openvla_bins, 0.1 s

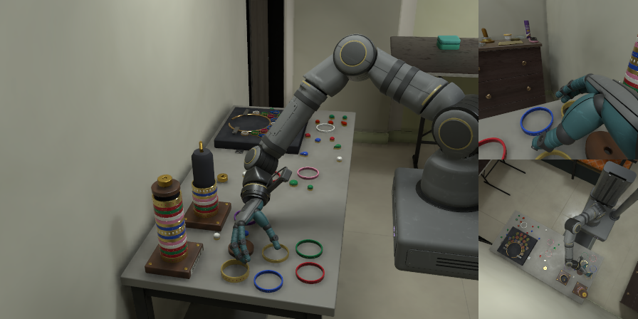R 46 190 1032, 40 88 -25, -81 22 -54, 68, tips 13 -1 105, 18 80 106, 4 80 106. Base. Camera 709, -4 -88 -48

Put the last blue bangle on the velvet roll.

128 130 126 128 128 128 217 128 128 128 128 128 128 128 128 128 128 128 128
